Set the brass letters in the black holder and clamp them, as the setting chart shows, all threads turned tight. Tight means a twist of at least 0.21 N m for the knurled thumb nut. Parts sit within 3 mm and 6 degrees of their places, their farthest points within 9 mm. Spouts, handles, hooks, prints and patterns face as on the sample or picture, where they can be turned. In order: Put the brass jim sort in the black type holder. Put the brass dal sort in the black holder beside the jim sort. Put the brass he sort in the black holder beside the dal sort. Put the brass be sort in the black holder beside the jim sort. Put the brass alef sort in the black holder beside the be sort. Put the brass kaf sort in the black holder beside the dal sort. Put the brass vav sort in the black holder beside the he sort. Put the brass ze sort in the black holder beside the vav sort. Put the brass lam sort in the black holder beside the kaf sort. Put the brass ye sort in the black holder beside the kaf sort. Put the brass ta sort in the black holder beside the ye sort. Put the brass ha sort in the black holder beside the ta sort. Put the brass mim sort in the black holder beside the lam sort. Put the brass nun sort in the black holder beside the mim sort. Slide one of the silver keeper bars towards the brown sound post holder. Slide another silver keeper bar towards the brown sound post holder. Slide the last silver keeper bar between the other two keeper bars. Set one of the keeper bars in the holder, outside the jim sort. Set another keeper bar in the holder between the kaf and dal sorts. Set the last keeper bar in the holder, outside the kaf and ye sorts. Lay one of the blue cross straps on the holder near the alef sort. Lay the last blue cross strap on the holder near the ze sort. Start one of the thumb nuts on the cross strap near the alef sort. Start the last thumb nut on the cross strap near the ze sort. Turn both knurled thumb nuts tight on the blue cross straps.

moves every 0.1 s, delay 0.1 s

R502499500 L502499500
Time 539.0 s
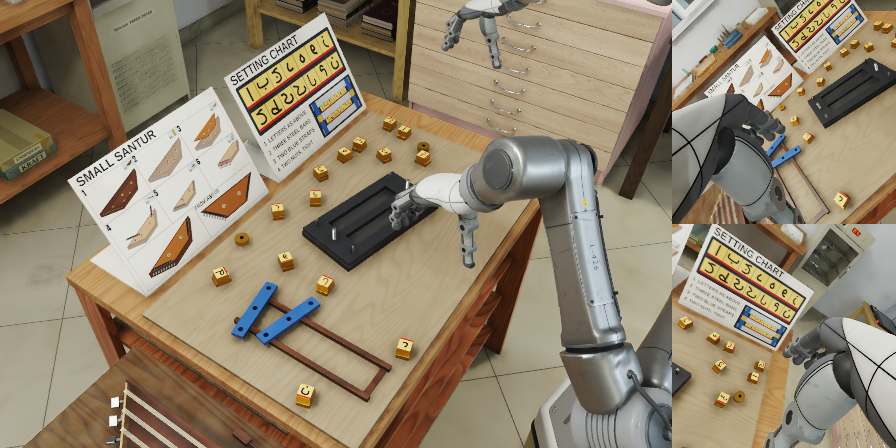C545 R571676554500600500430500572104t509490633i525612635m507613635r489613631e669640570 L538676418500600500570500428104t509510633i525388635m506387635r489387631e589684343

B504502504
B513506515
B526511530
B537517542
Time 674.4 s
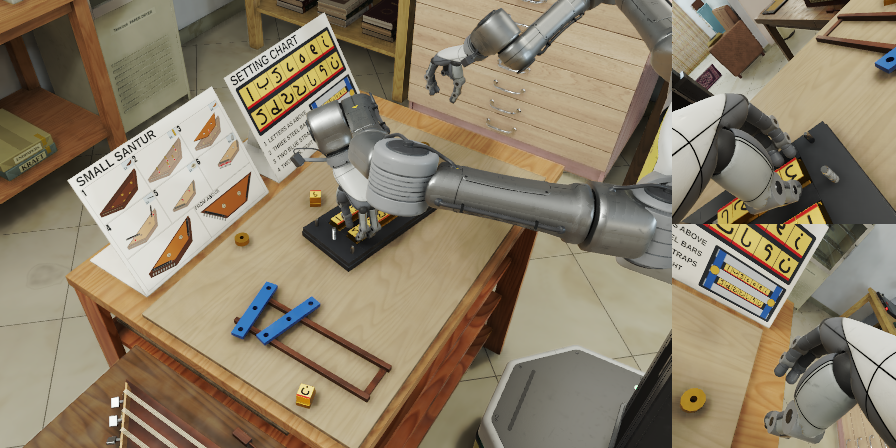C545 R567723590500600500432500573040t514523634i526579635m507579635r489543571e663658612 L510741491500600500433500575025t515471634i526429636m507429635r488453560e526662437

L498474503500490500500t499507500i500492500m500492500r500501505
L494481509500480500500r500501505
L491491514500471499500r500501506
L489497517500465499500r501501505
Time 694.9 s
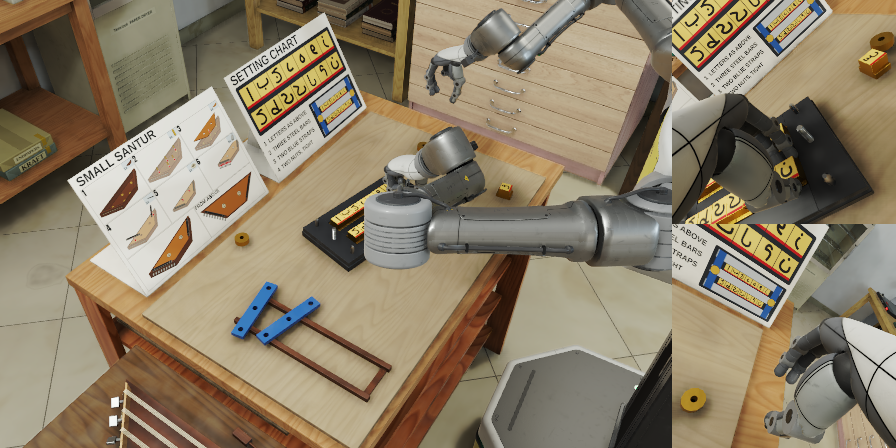C545 R567723590500600500432500573040t514523634i526579635m507579635r489543571e663658612 L538746517500600500571500429020t515468634i526433636m507431635r489454560e523673418

Lt502477492
Lt502477492
L501500499t501484495i498509497m499507497
Lt500495499i499503499m500502499
L501499499t500501500i500499500m500499500
L501498499
R501499498 L501497499i500499500m500499500
R501499495500499501500 L500493499t500500499i500499500m500499500
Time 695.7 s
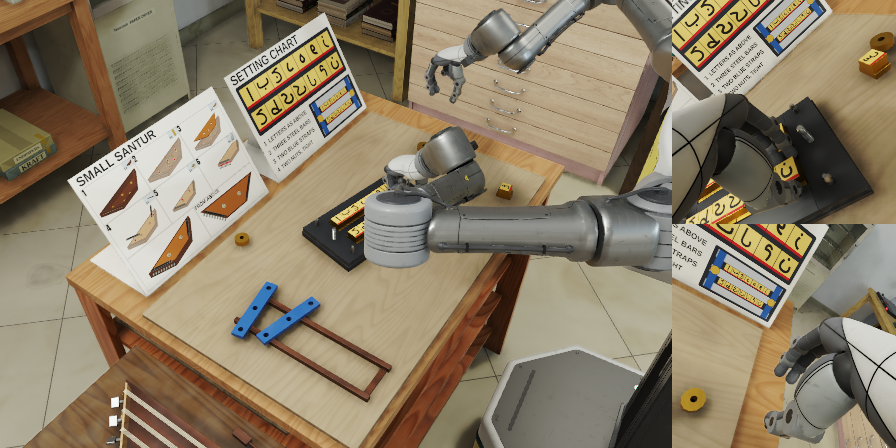C545 R567723590500600500432500573040t514523634i526579635m507579635r489543571e663658612 L538745517500600500571500429024t515471634i526431636m507430635r489454560e523672418

R501501491500496501500 L500489499t500503500i500497500m500497500
R503503483500492500500 L501484499i500497500m500497500
R503505474500488500500 L501479499t500502500i500496500m500498500r500501504
R503507467499485500500 L500477498r500503506
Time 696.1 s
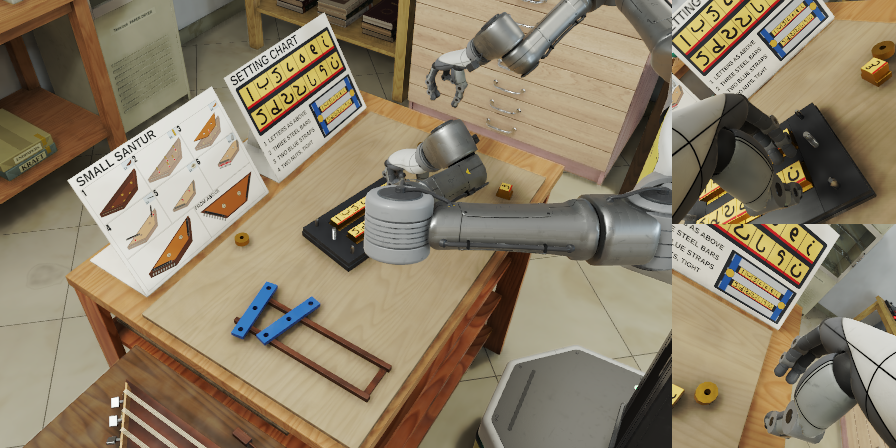C545 R567725583499600501424499565040t514523634i526579635m507579635r489543571e663660612 L538739517500600500571500429030t515473634i526427636m507427635r489454561e523668418

R504508464499483500500 L500480496t500499500r500503507
R504507463500483500500 L500486489500501499500i499500500r500501506
R504508464500483500500e491505499 L500492481500503499500r500500505e503490482
R503508463500483500500 L499497471500504500500
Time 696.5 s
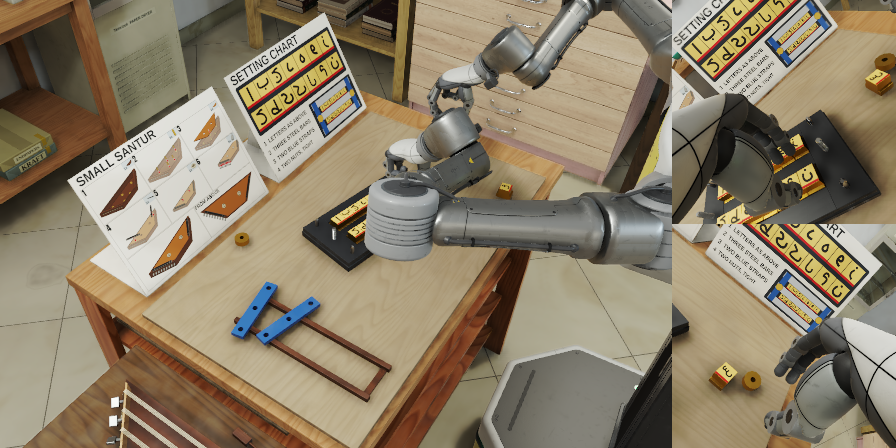C545 R569729568500600500410500544040t514523634i526579635m507579635r489543571e661663612 L538733513501600500569499428030t515472634i526426636m507427635r489456569e524663412

R503507464499483500500 L499499464500504500500r500500502
R504507467499485500500 L498501463500504500500
R504506472499487500500 L499501468500504500500
R502504481500491500500 L500501478
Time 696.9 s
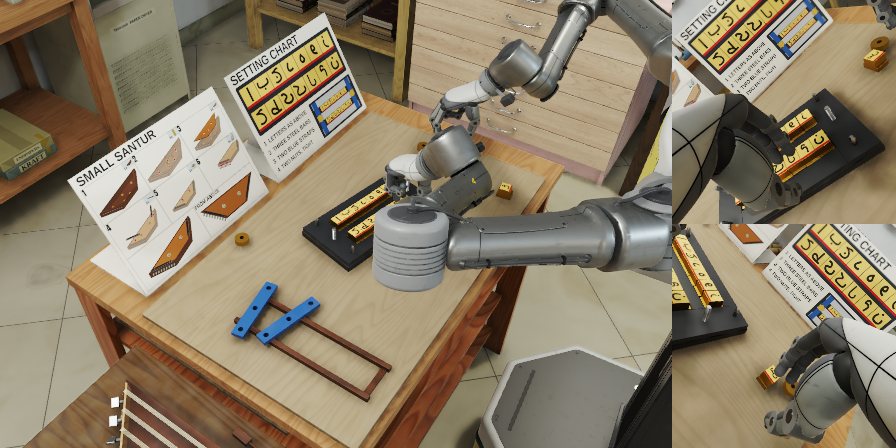C545 R570732553500600500402500521040t514523634i526579635m507579635r489543571e657666612 L537733497500600500564500423029t515472634i525426636m507427635r489456571e526662395

R501502490500495500500 L500500488499501500500
R501501496
L501499499
hold
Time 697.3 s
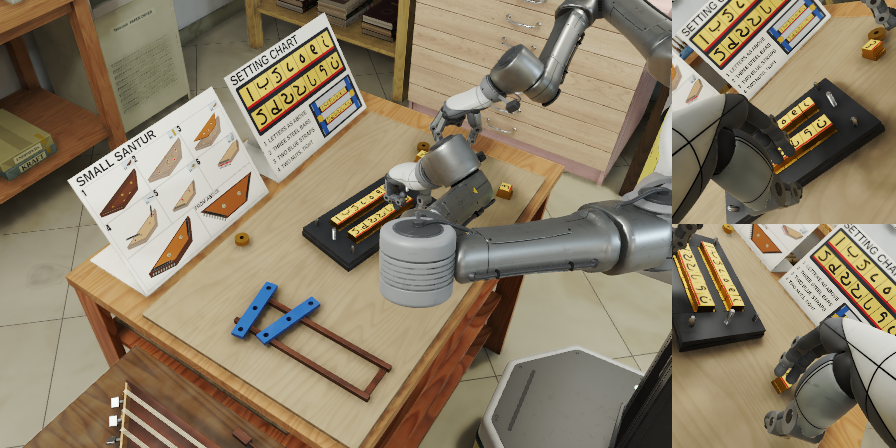C545 R570733552500600500402500518040t514523634i526579635m507579635r489543571e656667611 L537733495500600499564499423029t515472634i525426636m507427635r489456571e527662392

hold
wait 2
R501499500 L501499501
hold
hold
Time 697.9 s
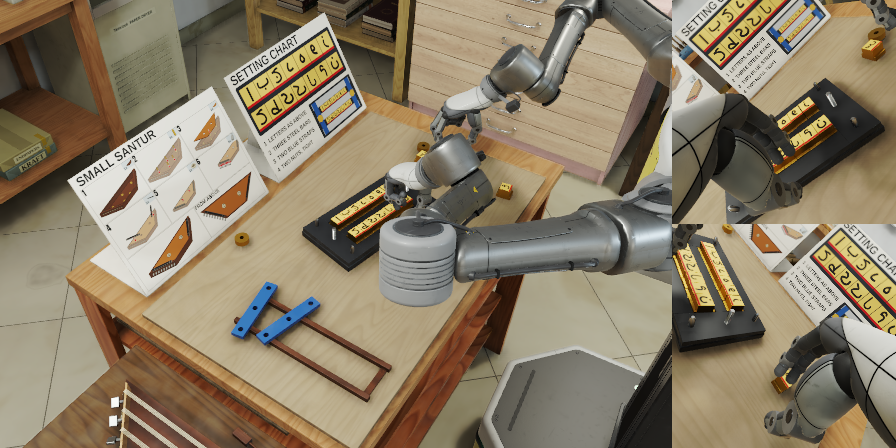C545 R570733552500600500402500518040t514523634i526579635m507579635r489543571e656667611 L537733496500600499564499423029t515472634i525426636m507427635r489456571e527662393

hold
B497501500
B488503498
B477505496
B465507495
